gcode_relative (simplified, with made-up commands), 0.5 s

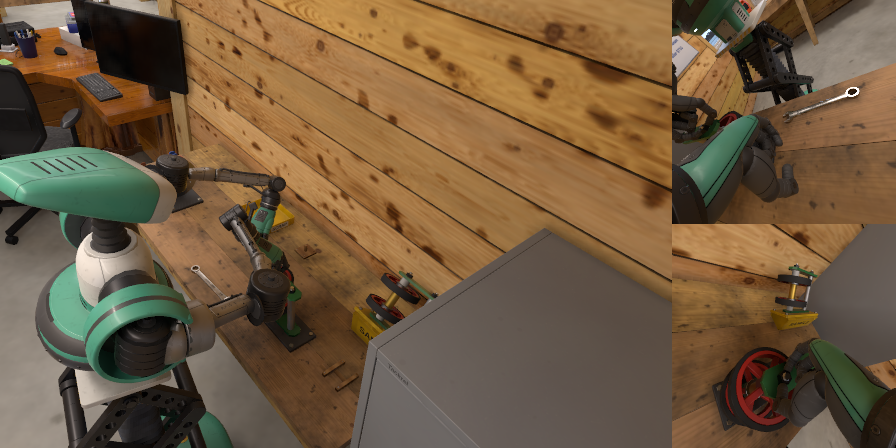R 425 123 174, -1 1 -100, 74 -68 -1, 8, tips 17 31 106, 18 64 107, 6 45 63, -10 42 56, -22 42 51. L 456 319 122, 0 1 -100, 81 58 0, 17, tips 17 -24 107, 17 -70 108, 7 -43 74, -10 -40 66, -21 -39 60. Base. Camera 6 -877 1218, 42 67 -62, 87 -49 7

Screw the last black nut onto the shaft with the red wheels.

T1 G91 G1 X-0.2 Y-0.4 Z-0.4 A-0.4 B0.2 C-0.7 S14.6
T1 M100 (thumb) 0.0 -3.9 0.0
T1 M100 (index) -1.1 4.8 0.1
